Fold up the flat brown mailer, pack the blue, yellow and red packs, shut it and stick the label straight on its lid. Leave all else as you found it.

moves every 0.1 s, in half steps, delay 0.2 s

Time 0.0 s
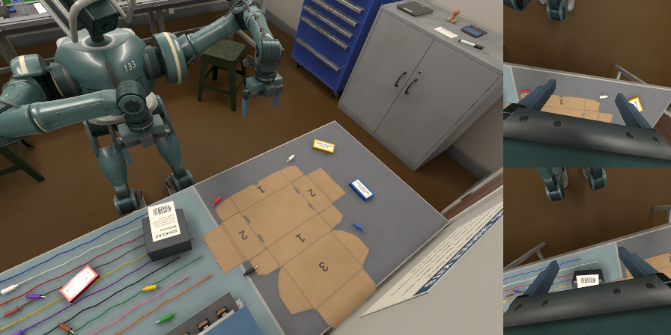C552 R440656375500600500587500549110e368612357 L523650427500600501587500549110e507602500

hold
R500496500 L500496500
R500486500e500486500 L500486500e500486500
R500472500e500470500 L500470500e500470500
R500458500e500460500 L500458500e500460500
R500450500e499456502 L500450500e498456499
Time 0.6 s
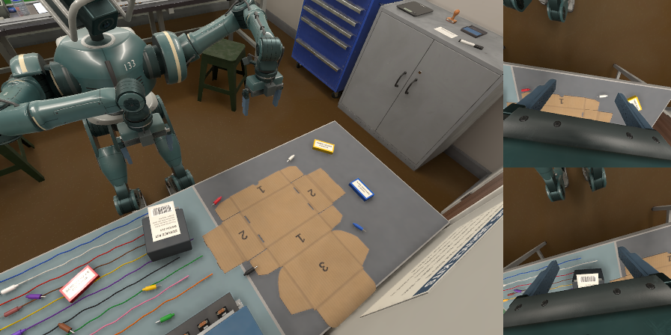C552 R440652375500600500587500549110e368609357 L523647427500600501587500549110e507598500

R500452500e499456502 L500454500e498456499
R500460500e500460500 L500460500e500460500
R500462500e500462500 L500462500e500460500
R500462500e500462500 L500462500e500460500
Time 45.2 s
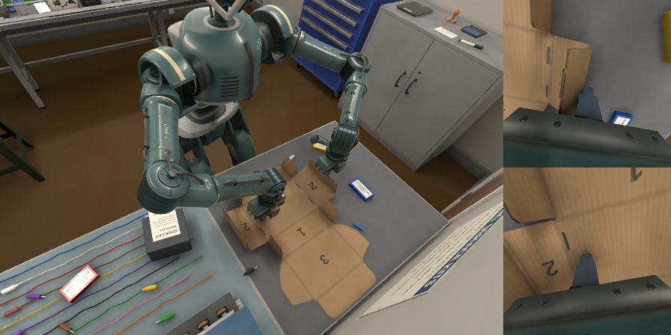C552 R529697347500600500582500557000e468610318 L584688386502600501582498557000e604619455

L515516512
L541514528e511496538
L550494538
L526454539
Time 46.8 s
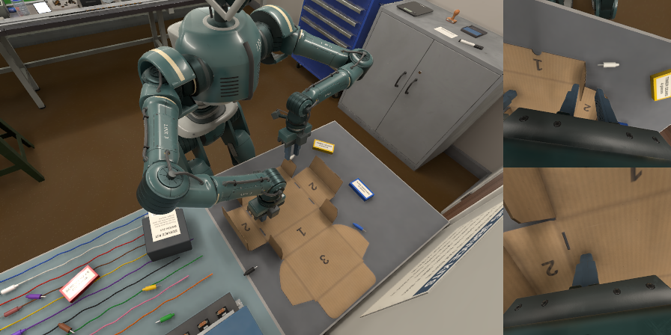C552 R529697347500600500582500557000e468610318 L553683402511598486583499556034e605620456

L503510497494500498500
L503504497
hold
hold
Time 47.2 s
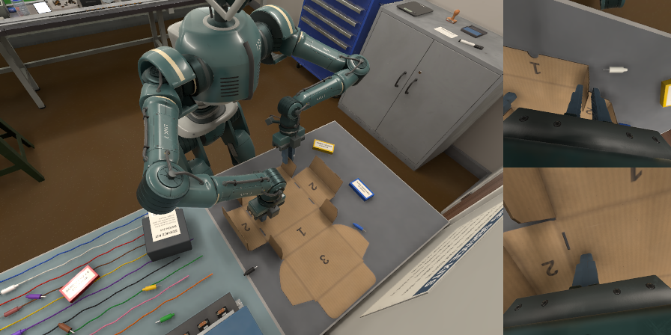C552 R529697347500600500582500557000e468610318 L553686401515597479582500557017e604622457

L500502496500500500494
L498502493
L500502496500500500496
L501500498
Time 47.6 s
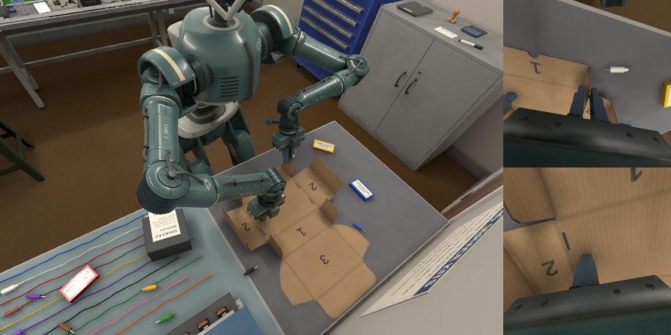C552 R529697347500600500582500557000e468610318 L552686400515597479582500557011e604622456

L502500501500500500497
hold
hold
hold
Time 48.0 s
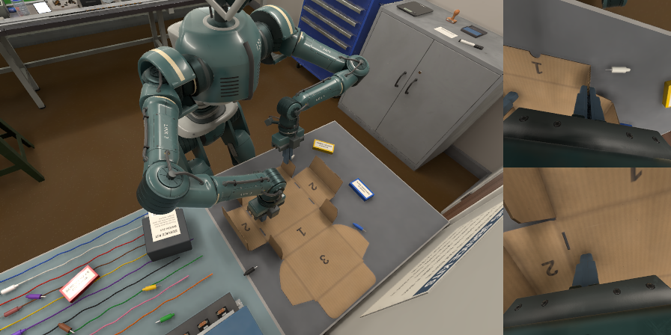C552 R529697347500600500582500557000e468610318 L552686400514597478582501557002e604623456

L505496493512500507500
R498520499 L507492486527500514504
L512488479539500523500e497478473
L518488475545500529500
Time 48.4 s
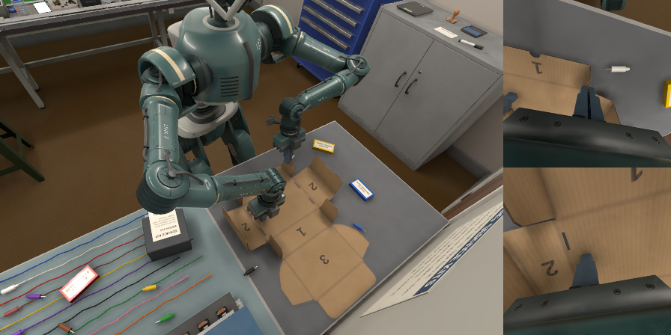C552 R529697347500600500582500557000e468610318 L553685399509599488582500557002e604621455

R500522500 L522488470545500534500
L523492468545500534500
L523496466546500532500
L524502464546500532500
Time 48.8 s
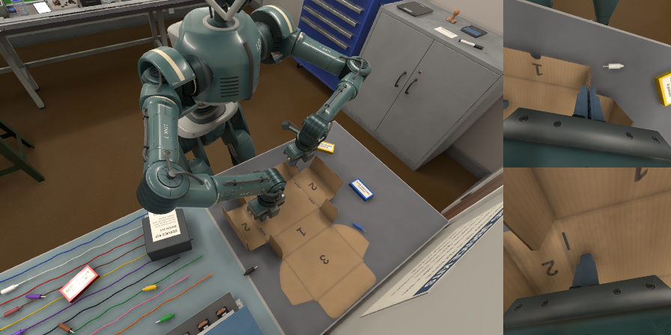C552 R529697347500600499583500557000e468610318 L556682394484596524583500556002e601620446

L523508466542500530500
L522514470537498526500e445518429
L522520470525498518500e447506436
L523528468512500509500e452504446
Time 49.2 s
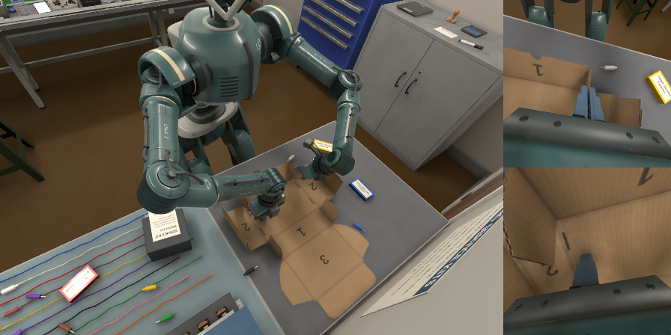C552 R529697347500600499583500556000e469610318 L560682388463576554582500557002e590624430

L523534468490500492500
L522542470470500478504
L520544475456498469500
L515542482451498465500
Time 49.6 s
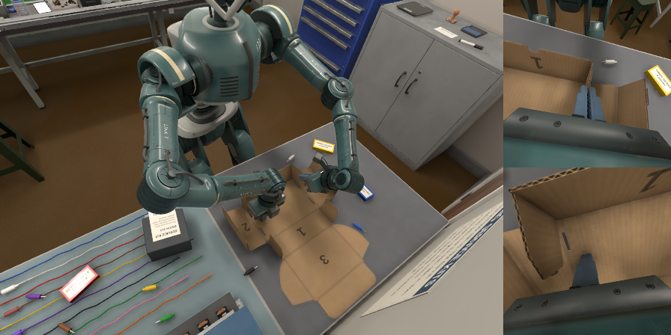C552 R529697347500600500583500556000e469610318 L564686382465578552583500556003e585623425

L509536488452500467500
R498520499 L504532495458500470500
R498488499 L502528501465498474500
R496444499 L499526502473498480500
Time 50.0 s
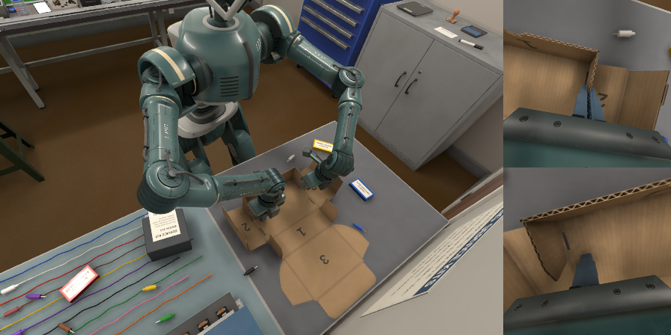C552 R529697347500600500583500556000e468610318 L567690378485596522583500556003e595619436

R498404495 L496522505483500487500
R496390492e473444499
R507412470509500505500
R520442441519500513534
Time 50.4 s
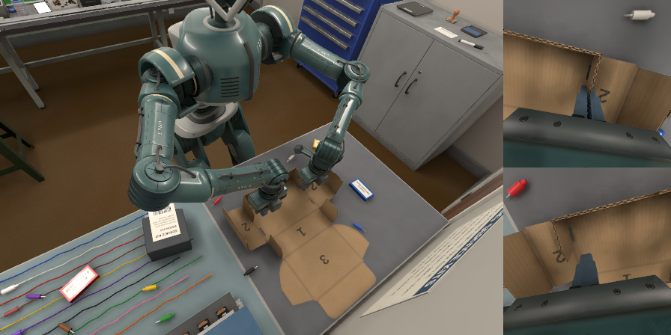C552 R528680346500600500582500557000e463601317 L567692377494599508582500557003e598618440

R529474421524500517500
R536494413525500520500
R536504415525500520500
R532506420524500517500 L495518509500500500500
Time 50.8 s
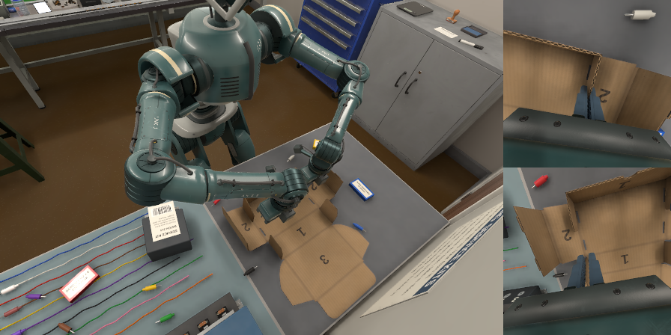C552 R534672331489598516582500557017e467601318 L567692377494599509582500557003e598618440

R525516432520500514500
R513546454517500513500
R502570477515500512483
R494568500513500511500e542542520
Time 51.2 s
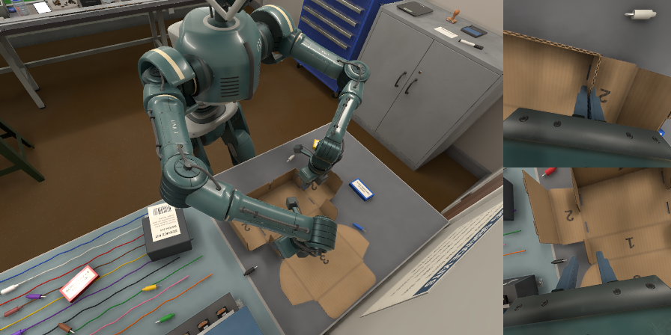C552 R539676316478592532582499557034e482609321 L567692377494599508582500557003e598618440

R491550512512500509500
R493532512506500507500 L494516511
R495518507503500503500
R499508502502500501500
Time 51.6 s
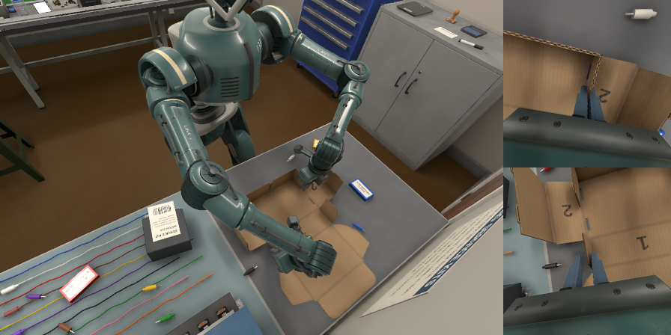C552 R538688318472587540582500557017e488616325 L567692377494600508582500557003e598618440

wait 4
R500500500
R502500501
hold
hold
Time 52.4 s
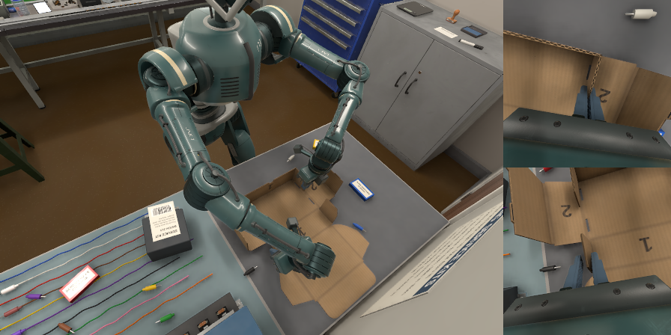C552 R538689318472587541582500557017e489617325 L567692377494600508582500557003e598618440

hold
R504500500500500500483
R511500500
hold
hold
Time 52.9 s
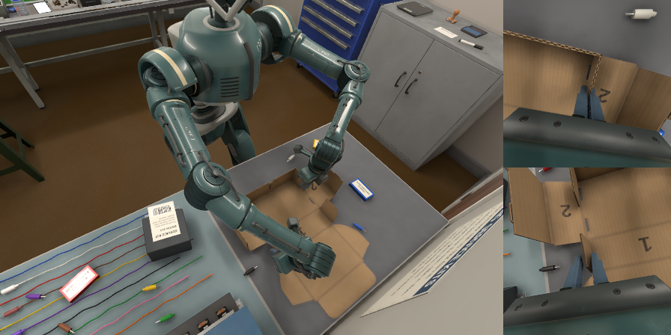C552 R539688318472587541582500557011e490618326 L567692377494600508582500557003e598618440

R496498499492500497500
R497496501484500492500
R494492504476500485500
R492490505467500479500
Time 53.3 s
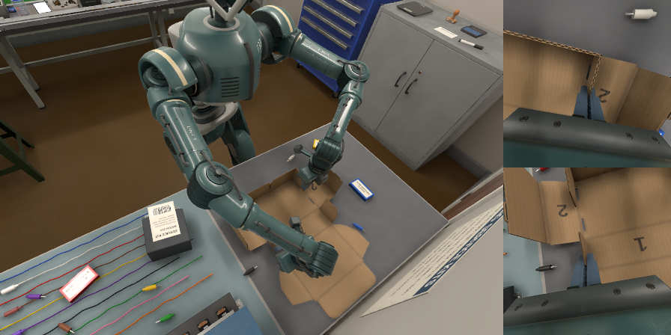C552 R540688319474588539582499557002e487616324 L567692377494600508582500557003e598618440

R488488510458500474500
R487488512453500470500
R484490515450498467500e427456484
R483492517449498464500e438464490
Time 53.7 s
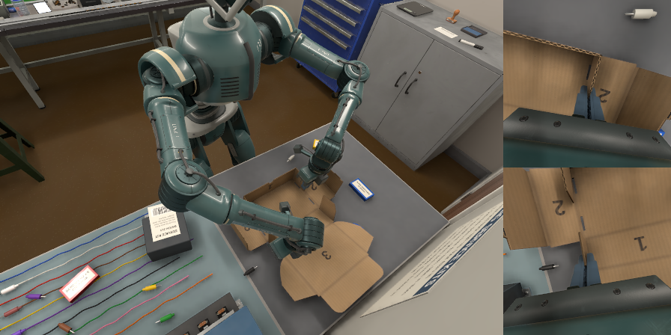C552 R538685321489598515583500556002e471607318 L567692377494600508582500557003e598618440

R480496520449498464500e449478494
R479500522450498467500
R479504522452500467500
R481508523454500468500
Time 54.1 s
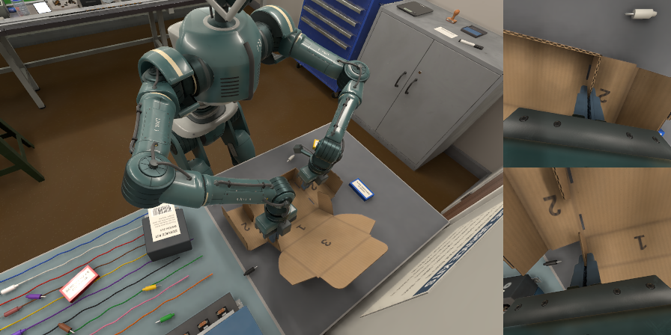C552 R535683326516596477582500557002e460601317 L567692377494600508582500557003e598618440

R481512523453500470500
R484516522457498471500
R484518520461498473500e519572507
R487520517466500477500e513584511
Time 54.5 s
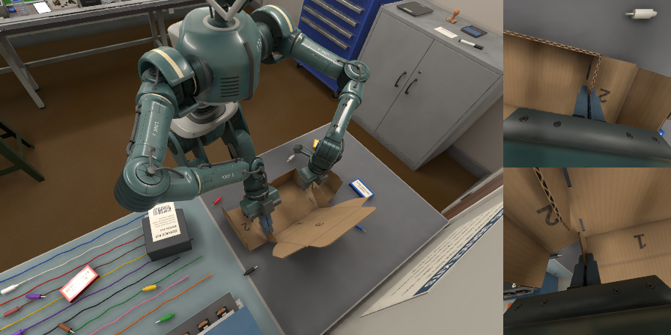C552 R532683330538574445583500556002e461610317 L567692377494600508582500557003e598618440

R490520511476500483500e505566510
R493518508486500491500e501546509
R496514505492500497500e496530505
R497514503498500499500e492522504
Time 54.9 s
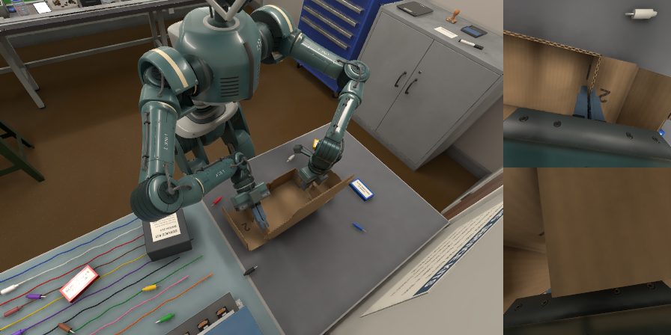C552 R529685334549551429582499557002e463624319 L567692377494600508582500557003e598618440

hold
hold
hold
L495510507502500501540
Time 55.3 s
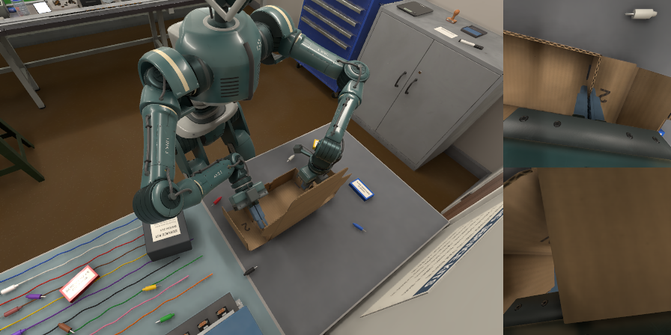C552 R529685334550547427583499556002e463627319 L567692377494600508582500557003e598618440

L496504505502500501540
L499492504500502500540
L503470499494500500540
L506442500487500501540
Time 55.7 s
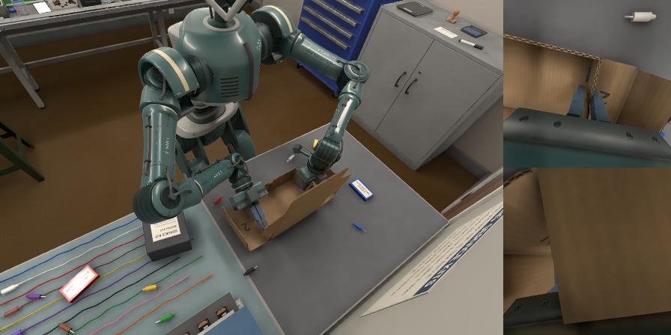C552 R529685334550547427583499556002e462627319 L567691378494599508582500557022e598618441

L514420503481500506540
L527418512476498514540
L544430520474498524533
L560448528474500531500
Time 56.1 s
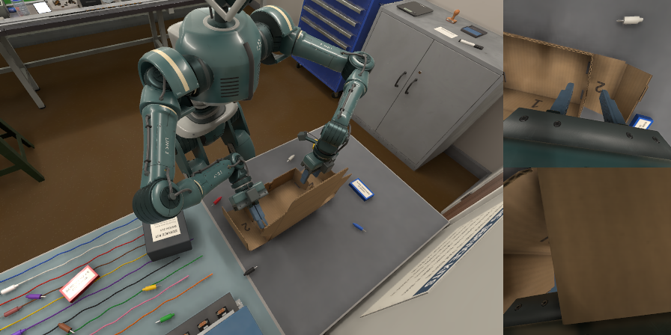C552 R529685334550547427583499556002e462626319 L570676379489599494582512556058e604613451

L565466531474502537500
L556498527472502541500
L541528517473500539500
L519560507477500534500e491554541
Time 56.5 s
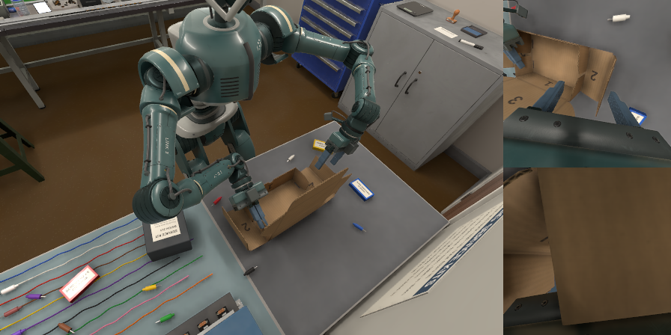C552 R529685334550547427583499556002e462626319 L582669385463589475574545550082e608617474

L501580496481500529500e487554523
L489576490485500522500
L484560486491500514500
L482542485493500508500
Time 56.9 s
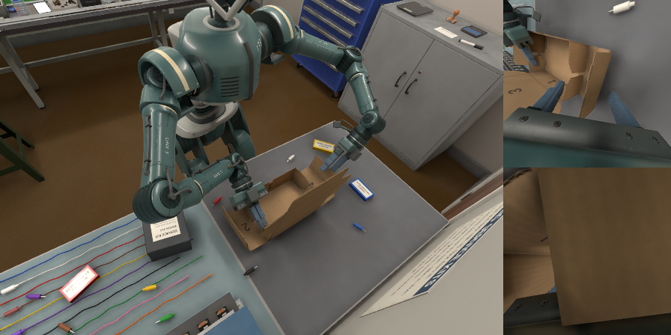C552 R529685334550547427583499556002e462626319 L584683386445574462561567542082e606629480

L485530488
L485516488
L483504489500500500500
L484488490
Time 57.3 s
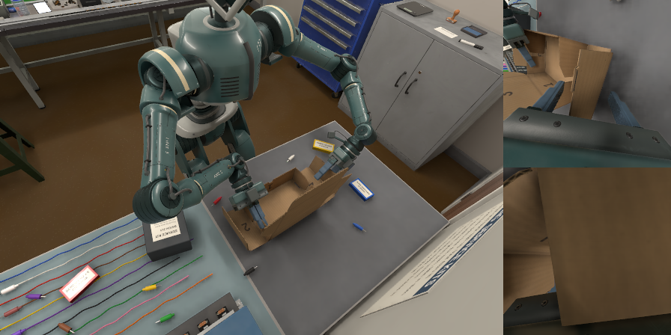C552 R529685334550547427583499556002e462626319 L580690383442571460559570540082e604634478

L486472491
L484462486
L476460483
L470464478
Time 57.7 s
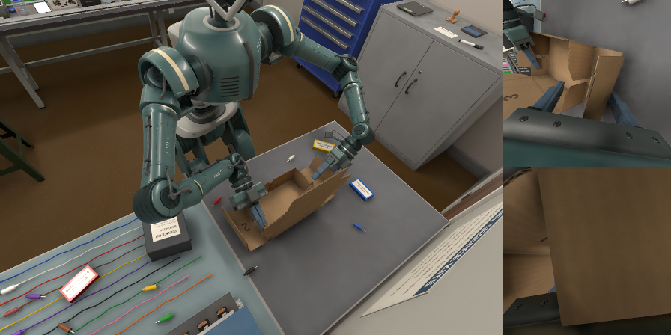C552 R529685334550547427583499556002e462626319 L577686381442571460559571540082e604633477

L467470475
R498512499501498503500 L464476472e503486474
L464482472
L465488474
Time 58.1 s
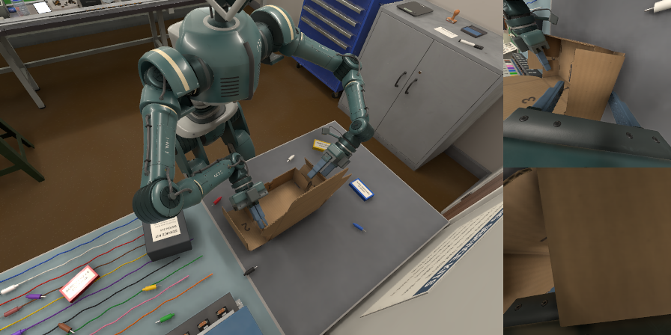C552 R529685334550547427583499556002e462626319 L571678377442571460559570540082e605630474

L472496479498498499486
L489504483495490490500
L505512487491480479477
L510514489490478471500
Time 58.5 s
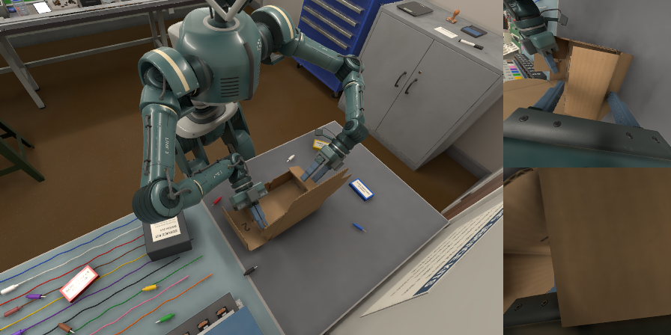C552 R529685334550547427582499557002e462626319 L564676372446573457560569541072e605628469

L507514486492480463491
L504516484503484452500
L501520485513488443494
L503524486518490439500
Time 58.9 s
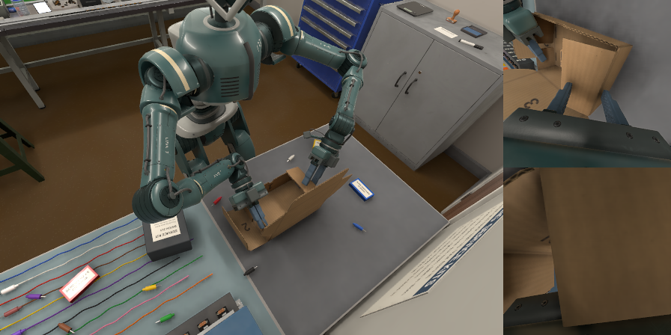C552 R529685334550547427583500556002e462626319 L566679371475583450571551549055e607622467

L503528486518494440494
L506540489518496451500
L504554489519500466495
L505560493513500483500e480514461
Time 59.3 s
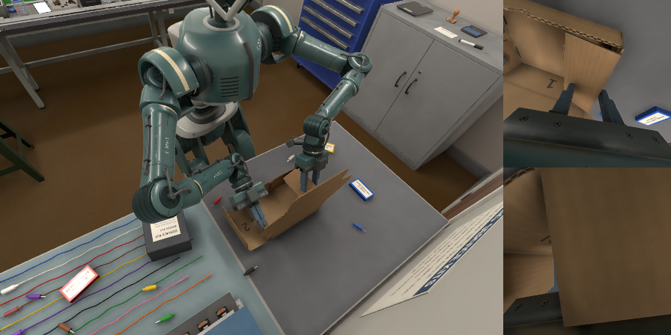C552 R529685334550547427583500557002e462626319 L568684369516591462582509557045e602618449

L501558496504500495494
L502546501
L499532502499502504483
L505518504498500506500
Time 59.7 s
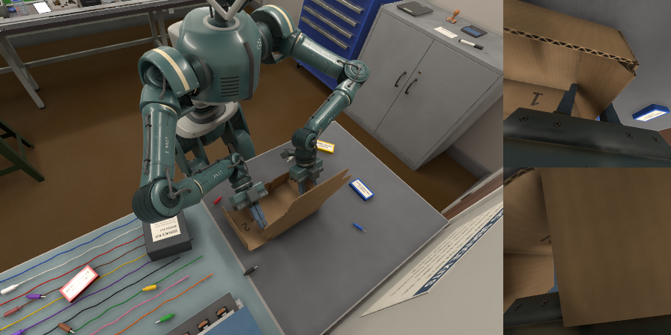C552 R529685334550547427582500557002e462626319 L569693369524591467582499557037e599621444

L506514507497500508490
L508512507494500511490
L512510509493500512490
L512508509495498507490
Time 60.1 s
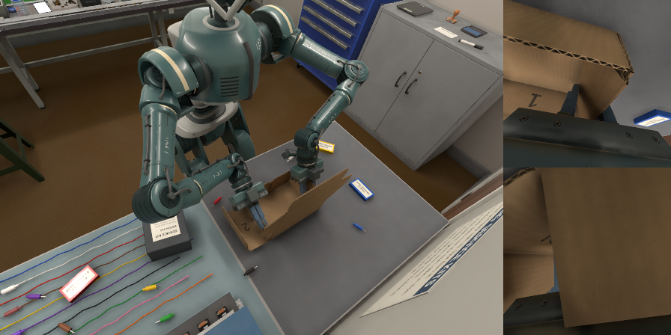C552 R529685334550547427582500557002e462626319 L570694370519591463583506556029e601622448

L512508509501498498490
L510508508505498487490
L510508508507498481490
L510508508506498485490
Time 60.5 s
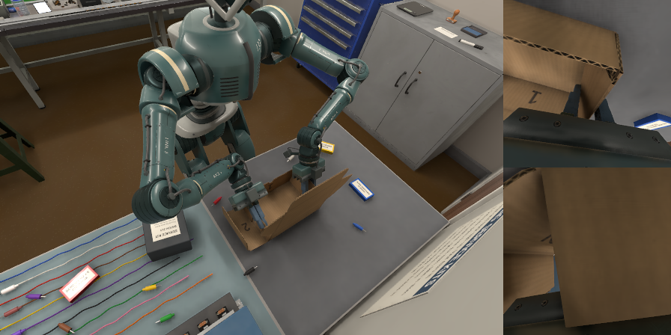C552 R529685334550547427582499557002e462626319 L570694370520590460583507556022e602623450

L509506505505498493490
L509506505503498497490
L509506505503500499491
L507506505503500499491
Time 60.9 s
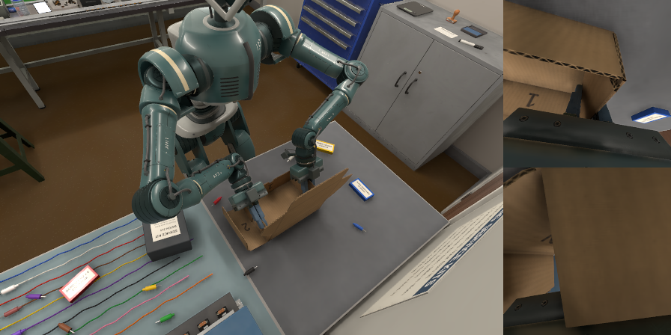C552 R529685334550547427582500557002e462626319 L571694370525589462582501557018e601623448

L507506505503498499492
L505506504503498499492
L505506504503500499492
L503504503497500508493
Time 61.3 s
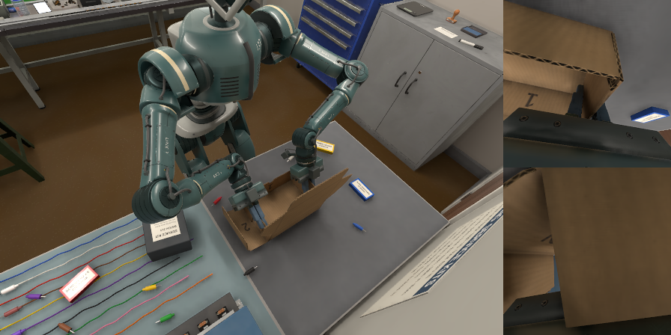C552 R529685334550547427582500557002e462626319 L571694371526589462582501557014e601623448

L502504501492500521493
L500502500492500523494
L500502500495500513494
L502504501503500499493
